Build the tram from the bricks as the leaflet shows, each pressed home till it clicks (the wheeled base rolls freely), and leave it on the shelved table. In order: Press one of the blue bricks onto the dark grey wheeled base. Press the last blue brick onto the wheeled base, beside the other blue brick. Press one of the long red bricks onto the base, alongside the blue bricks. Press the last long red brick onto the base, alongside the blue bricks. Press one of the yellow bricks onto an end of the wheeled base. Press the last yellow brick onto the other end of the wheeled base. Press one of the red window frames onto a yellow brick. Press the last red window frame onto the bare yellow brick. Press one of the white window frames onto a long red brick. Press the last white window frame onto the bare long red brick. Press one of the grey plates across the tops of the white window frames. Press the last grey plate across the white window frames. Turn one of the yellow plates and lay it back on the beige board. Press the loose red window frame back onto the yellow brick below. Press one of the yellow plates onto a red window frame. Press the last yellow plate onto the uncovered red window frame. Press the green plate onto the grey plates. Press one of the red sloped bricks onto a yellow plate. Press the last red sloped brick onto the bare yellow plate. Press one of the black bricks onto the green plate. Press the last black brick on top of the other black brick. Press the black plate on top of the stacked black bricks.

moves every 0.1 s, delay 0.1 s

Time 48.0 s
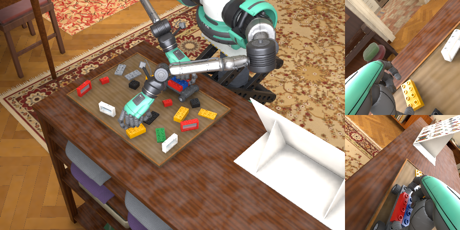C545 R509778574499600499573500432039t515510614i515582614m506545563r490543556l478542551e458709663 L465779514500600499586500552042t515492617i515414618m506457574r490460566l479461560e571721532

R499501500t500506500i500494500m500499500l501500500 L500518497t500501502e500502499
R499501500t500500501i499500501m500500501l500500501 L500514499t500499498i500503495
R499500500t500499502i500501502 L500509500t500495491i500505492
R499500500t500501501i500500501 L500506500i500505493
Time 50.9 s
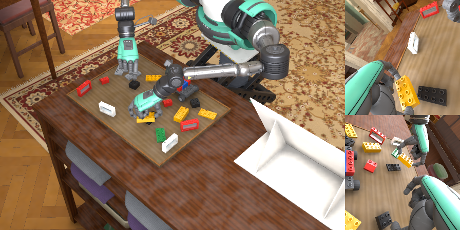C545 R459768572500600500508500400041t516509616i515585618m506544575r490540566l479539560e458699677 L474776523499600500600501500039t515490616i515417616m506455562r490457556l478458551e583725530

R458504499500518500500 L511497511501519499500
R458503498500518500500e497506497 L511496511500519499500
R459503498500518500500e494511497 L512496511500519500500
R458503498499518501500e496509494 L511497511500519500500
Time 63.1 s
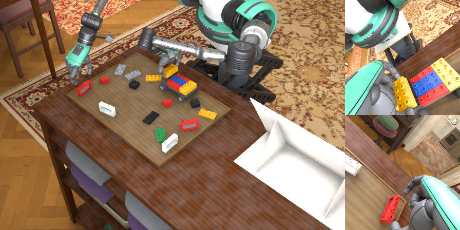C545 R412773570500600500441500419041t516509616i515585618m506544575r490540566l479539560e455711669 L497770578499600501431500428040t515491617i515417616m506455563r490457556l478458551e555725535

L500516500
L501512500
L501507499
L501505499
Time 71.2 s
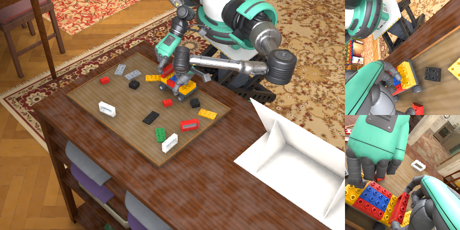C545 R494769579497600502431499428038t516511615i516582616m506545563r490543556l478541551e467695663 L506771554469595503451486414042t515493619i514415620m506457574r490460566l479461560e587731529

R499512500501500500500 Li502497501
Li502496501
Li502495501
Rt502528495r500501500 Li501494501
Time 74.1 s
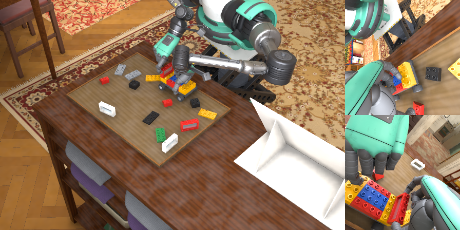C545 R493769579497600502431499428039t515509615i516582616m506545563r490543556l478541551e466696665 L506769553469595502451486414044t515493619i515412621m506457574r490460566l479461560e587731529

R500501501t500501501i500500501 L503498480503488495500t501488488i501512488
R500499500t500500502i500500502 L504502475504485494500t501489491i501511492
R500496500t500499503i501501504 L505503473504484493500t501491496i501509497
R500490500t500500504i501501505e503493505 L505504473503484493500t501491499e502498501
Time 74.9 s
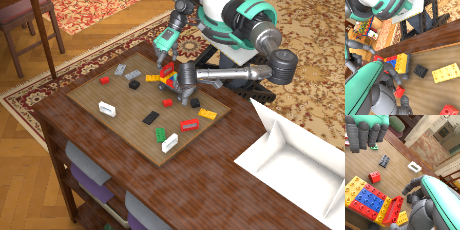C545 R493762579497600502431499428044t515506621i516585623m506544564r490543557l478541552e467693667 L509768534486599501488500401014t517473607i517432608m506457574r490460566l479461560e589731530

R468496477500497499500t501512486i501490486r500499506 L504509473501483493500t500501500i500501500m500500501r500500501l500500501
R460503472500496499500t501511489i501490491e492513495 L504511474500484493500t501493498i501506498m500500499r500500499l500500499
R457508470499496499500t501509495i501490497e493515492 L504512477500486494500t500498500i500500501m500500501r499500500l500500499
R457511469499496500500t501509499i501495500e493518489 L502512485500491496500t500497500i500502500m500500499
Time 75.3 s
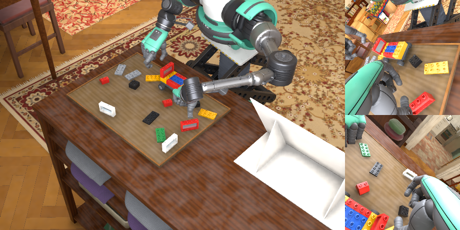C545 R480759571498600503434501425027t516518608i516575608m506544575r490540566l479539560e464697666 L511772522496600501514501401011t517472606i518436606m506457574r490460566l479461560e588732530

R457514470499496500500t501508500i501495500e493521486 L501511494t500502502i499496502m500500501r500500501l500500501
R458515470498496500500t500501500i500498499e494523485 L500507499499499500500t500502501
R457517470498496500500t500501498i501492497m500500498r500501498l500500498e497523483
R457518469499496500500t500499499i500497500m500500499r501500500l501500500e501524480 L500502500
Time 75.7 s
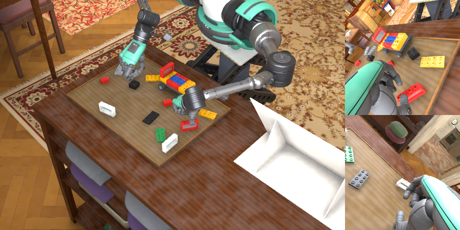C545 R462763557499600502439501421015t517527607i517568608m506544575r490540566l479539560e461706660 L512775517500600500523501403010t517471607i518435608m506457574r490460566l478461559e588733529

R458517469499496500500t501502500l500500501 L500501500500500500500
R461518471499496499500t501506499i501496499m500500499r500500499l500500499
R465518473498497500500t500501500i500501500m500500501r499500500l500500501
R476517483498498501500t500500501
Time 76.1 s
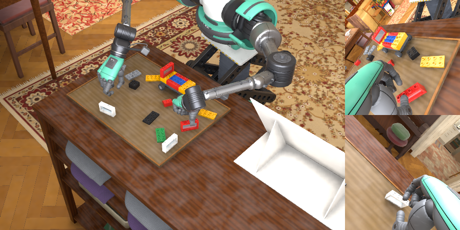C545 R443771545500600502444501417011t518528606i518564607m506544573r491540566l479539559e463719650 L512776518500600500523500403011t517472607i517434608m506457574r490460566l478461560e588733529

R490514492t500498501r500500501l500500501e503516491
R497508497
hold
R501501500500500500500
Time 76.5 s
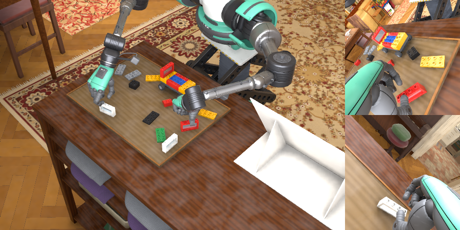C545 R436776540500600500446500416012t518528606i518566607m506544574r490540566l479539560e465727644 L512776518500600500523500403011t517472607i517434608m506457574r490460566l478461560e588733529

hold
hold
L500507500
L500512501
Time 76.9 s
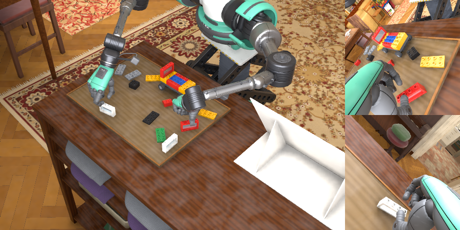C545 R437776540500600500446500416012t518528606i518566607m506544574r490540566l479539560e465727644 L512776518500600500523500403011t517472607i517434608m506457574r490460566l478461560e588733529

L500513501
L500511500t500497500i500503500
L501507500t500495500i500505500
L500504500i501505500
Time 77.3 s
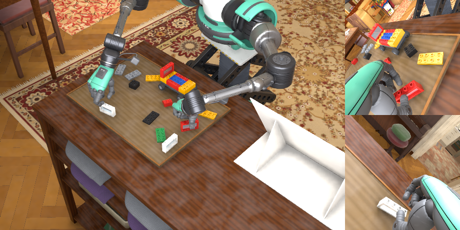C545 R437776540500600500446500416012t518528606i518566607m506544574r490540566l479539560e465727644 L512781518500600500523500403009t517470607i518436608m506457574r490460566l478461560e588734529

Li501505500
Li501505500
Lt500502499i500501499
Lt500499498i500502498m500500499r500500499l501500499
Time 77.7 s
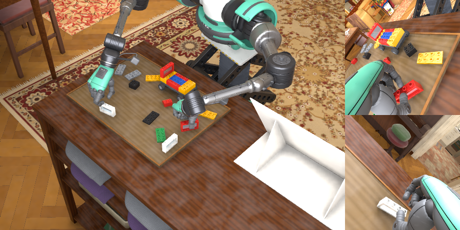C545 R437776540500600500446500416012t518528606i518566607m506544574r490540566l479539560e465727644 L512781518500600500523500403004t517468607i518441609m506457574r490460566l478461560e588734529

Lt501496497i501504497m500500497r500500497l501500497
Lt501495498
Lt501495498i501506498m500500497r500500497l501500497
Lt500495498m500500497r500500497l501500497
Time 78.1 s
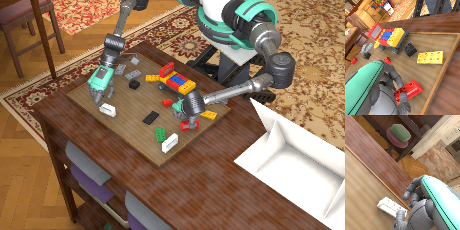C545 R437776540500600500446500416012t518528606i518566607m506544574r490540566l479539560e465727644 L512781518500600500523500403004t518467606i519440608m506457571r490460563l479461557e588734529

Li501507497m500500497
Lm500500497r500500497l500500498
hold
R500500501t499497500i499503500 Lm500500497r500499497l500499498
R503496503499501500500t499492501i499508500 L501499500
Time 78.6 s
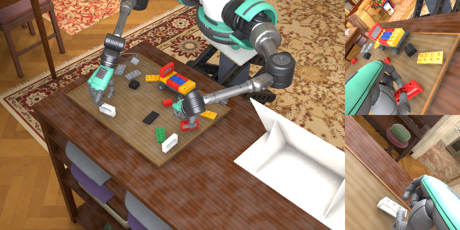C545 R437776540500600500446500416012t518528606i518566607m506544574r490540566l479539560e465727644 L512781518500600500523500403003t518467606i519441608m506456567r490460559l479461554e588734529

R508490505497502500500t498488502i498513502 L501496501m500500497
R520485512493506500500t497486509i498516510 L500491503500499500500m500499498r499499499l500499499
R532483519490509500500t498485514i499514516 L500486505500498500500
R539483525488511499500t501488514i500508513e487469534 L501482516500494500500
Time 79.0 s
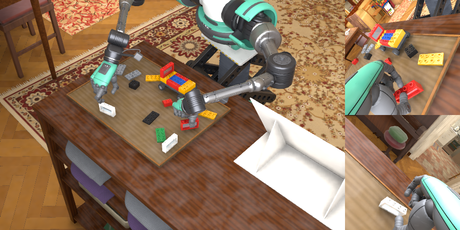C545 R441772542499600495442496419031t516516610i515579612m506544574r490540566l479539560e461722650 L512779518500600500523500403004t518467606i519441608m506456564r490459557l479460552e588734529

R543484527486512498500t500493508e492470532 L501478530500489500500m500499499r500499499l500499499e522494504
R545485527486512497500i500502502e496474528 L501476540500485501500
R545485527486512497500 L501476545500483501500
R545488527486512496500i500501500 L502479547500482500500
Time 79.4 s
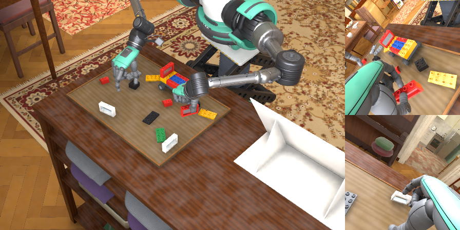C545 R459764552498597475429481433047t515504624i515589625m506544574r490540566l479539560e457710664 L512769529499600499538500407004t518467606i519441608m506455563r490458556l478458551e597732531

R545489526486511495500 L501480547500482500500
R543491525487511495500e503490505 L501481546501482501500
R539493524488510495500e506490500 L501482545501482501500
R529499517491507497500e506492497 L502486536501486500500
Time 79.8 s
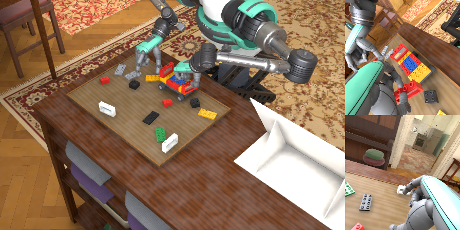C545 R478758563497589455417473451047t515504624i515589625m506544574r490540566l479539560e457706669 L513760550499600498561499421004t518467606i519441608m506455563r490458556l478458551e607733534

R515504508496504498500e503498496 L501491523501491500500
R505505502499501499500 L500496510501495500500
L499500503
R500501500500500500500
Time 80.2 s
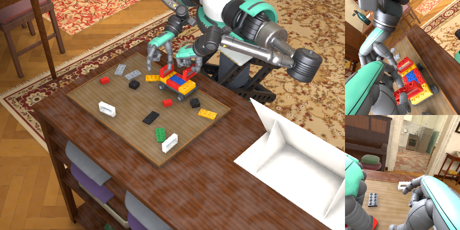C545 R486758567497585447413471460048t515504624i515589625m506544574r490540566l479539560e458705667 L514755561499600499573500431004t518467606i519441608m506455563r490458556l478458551e609733535

hold
R501501500
R500508499 L499509500501500499500
R499516499 L497521501501499496500
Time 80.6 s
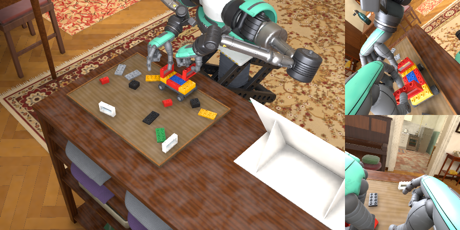C545 R486758567497585447413471460048t515504624i515589625m506544574r490540566l479539560e458705667 L514755561499600499573500431004t518467606i519441608m506455563r490458556l478458551e609733535

R499520499 L497527501501499496500
R499521499e498506496 L499526500
R500514499e500502497 L500520500
R500506500 L501511500
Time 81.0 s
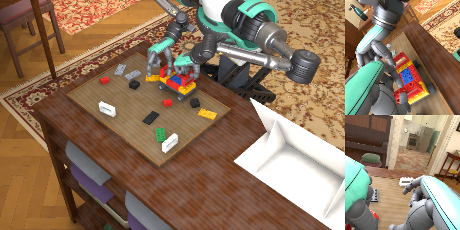C545 R486765566497585447413472459048t515504624i515589625m506544574r490540566l479539560e458708665 L513765561504600500573498432004t518467606i519441608m506455563r490458556l478458551e609735535

L501506500
hold
hold
hold
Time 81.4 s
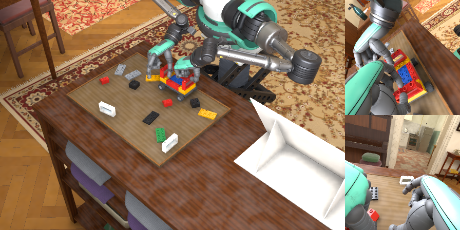C545 R486767567497585447413471459048t515504624i515589625m506544574r490540566l479539560e458709665 L513767561503600500573498432004t518467606i519441608m506455563r490458556l478458551e609735535

R500502500 L500502500r500499499
R500504500 Lt500498499i500503498r500499500
R500508500 Lt500501500i500500501r500501500
R500509500 L500498500i500499500r500501500
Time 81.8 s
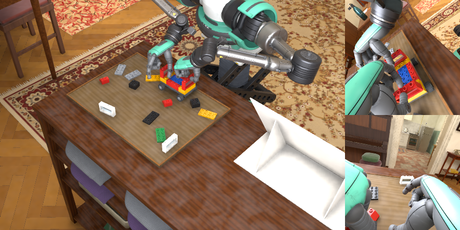C545 R486767567497585447413472460048t515504624i515589625m506544574r490540566l479539560e458709664 L513767561503600500573498432004t518467606i519441608m506455563r490457556l478458551e609735535

R500509500 L499495500t500497499i500503498m500502511r500502510l501503509
L499495500t501489496i502510495m500502509r500501508l501502507
L499498499t502483491i503515491m500501504r500500503l500501503
Rt496499500 Lt502483491i503514491m500500497r500500497l500500498
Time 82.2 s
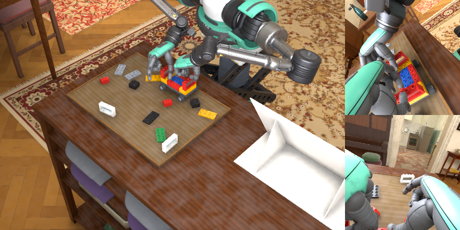C545 R486769567497585447413472459047t518505624i515589625m506544574r490540566l479539560e457710664 L513765561503600500573498432000t518461604i520447605m506457571r490460564l479461558e609734535

Rt495498500 L500502499t499503503i499496504m500500503r500500503l500501502
Rt494498500 L500504500t500502501i500501502m500500504r500500503l500500503
L500506500t499504502i499496503m500499505r500500504l500500503
Rt493498500 L500508499
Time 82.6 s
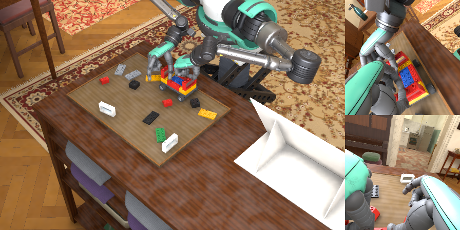C545 R486769567498585447413472459047t518505624i515589625m506544574r490540566l479539560e457710664 L513766561503600500573498432000t518460605i519447607m507457572r490460565l479461558e609735535

Rt493498500 L500511499t499502503
Rt493497500 L500512499t500503504
Rt493497499 L500512499500500499500t500504505
Rt494496499 L500512498
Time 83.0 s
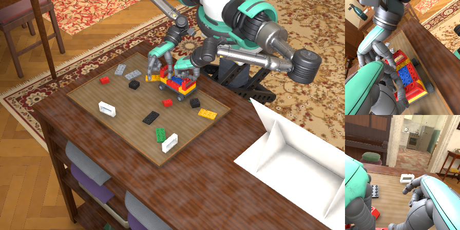C545 R486769567498585447413472460046t516506624i515589625m506544574r490540566l479539560e457710664 L513767561503600500573498432000t518459603i519444607m507456575r490460566l478461559e609735535

Rt494495499 L500512498t500506507
Rt494495499 Lt500508508i500499502
Rt494494499
L500513498t499509509
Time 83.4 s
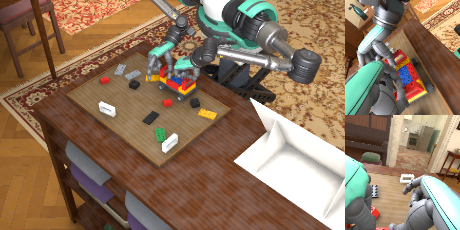C545 R486769567498585447413472460046t516506624i515589625m506544574r490540566l479539560e457710664 L513767561503600500574498432000t518458602i519444607m507456575r490460566l478461559e609735535

Rt493494499 Lt499510510
Lt499511510i499499502
Rt494493500 Lt499512510i499499503
Lt499513510
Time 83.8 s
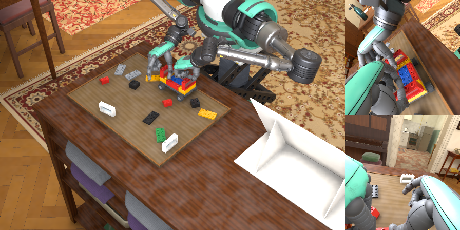C545 R486769567497584447413472460046t515505623i515589625m506544574r490540566l479539560e457710664 L513767561502600500574498432000t518458603i519444607m507456575r490460566l478461559e609735535

R499505499 L501510498t499521510i498492502
R499499499t493492499 L501504498t499522510i498490502
R499493499e502490505 L500499498t499523510i498491502
R500486499500499501500t497498499 L500501499t500518507i500499499
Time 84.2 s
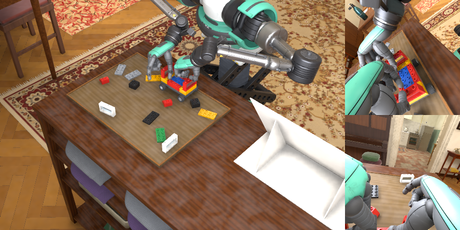C545 R486768567498585447413472460051t513500624i515589625m506544574r490540566l479539560e457710664 L513766561503600500573498432004t517466606i518438609m507456575r490460566l478461559e609735535

R500483500t499501499 L500502499i501502498
R498481500t500503500 L501500499t499508502i501503498
R495481497502499501500t504504501i500496493 L500494499t500494495i500498499
R487486492505496502500t505508497i500490485 L499490498t500489494
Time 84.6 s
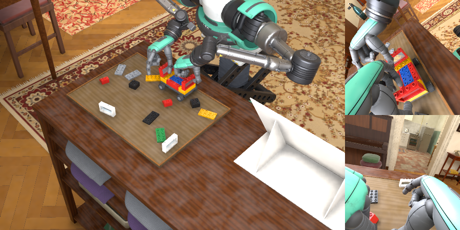C545 R486761566497585447413472459052t510500623i515589625m506544574r490540566l479539560e458707667 L513765560504600500573497432022t517483613i518437608m507456575r490460566l478461559e609735535

R479494487507494503500t504513488i501489484e500494507 L497491491
R471503483509493503500t502513483i501490490 L493495475t500495497
R467509480511492503500t501509487i501490497 L489500461500500501500t500498499
R466513479511491503500t501510494i501490500 L487505454
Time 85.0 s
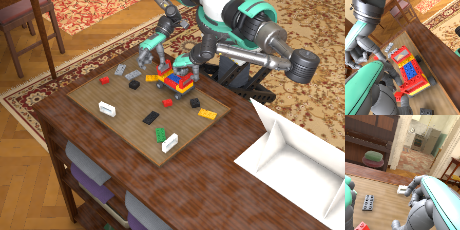C545 R477758562498590456418473450031t516514613i516576608m506544574r490540566l479539560e458705669 L512761555503600500573498432012t518473607i518435608m507456575r490460566l478461559e607733534

R466513479511490504500t501510498i501495500e501506492 L486508451e485493495
R466513480511491503500t501507499i500499499e502506490 L487510451499500501500
R467513480511491502500t500504498i501494497m500500498r500500499l500500498e503509485 L487510450
R467514480511490502500t500497500i500498500m499500500r500500501l501500500e503513482 L486512450499499501500
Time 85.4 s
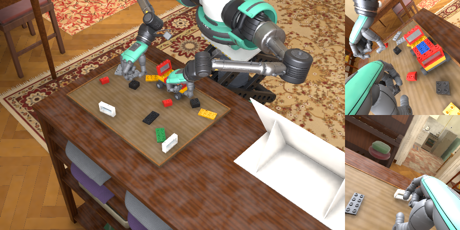C545 R460764553499597475428482433016t517525606i517568607m506544574r490540566l479539560e458710663 L505764532502600500573499432012t517472607i518435608m507456575r490460566l478461559e598732531

R466514479510490502500t500501500r500500501e505517479 L486512451
R466515479511491502500t501503501m500500501l500500501e508520476 L487514451
R468516481511491501500t500503500e511523471 L487515452499500501500
R472516482509492501500t500506498i501493497m500500498r500500498l500500498 L487514454
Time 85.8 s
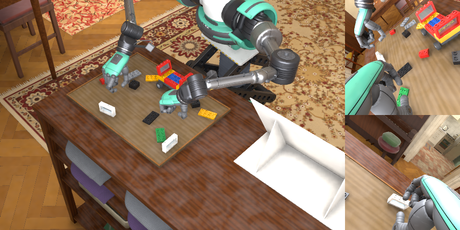C545 R447769545500599489438491422014t517526606i517566608m506544574r490540567l479539560e459717655 L499768513501600501574499433012t517472607i518435608m507456575r490460566l478461559e588731530

R479516487506494501500t500501500i500499500m500500501r500500499l501500500 L490514463499499501500
R489514493504496500500i500501501m500500501 L494513479
R496510498r500500501l500500501e503511493 L498510491
R500506500 L499506498
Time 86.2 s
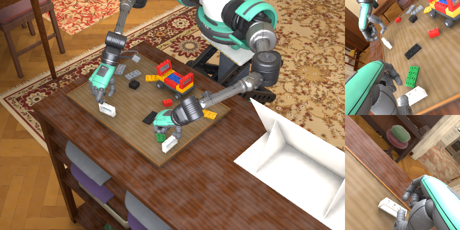C545 R438775540501600500446500416010t517529606i518564607m506543574r490540566l479539559e465725645 L494774497500600501574501433012t517472607i518435608m507456575r490460566l478461559e575732529

hold
hold
hold
R499508499
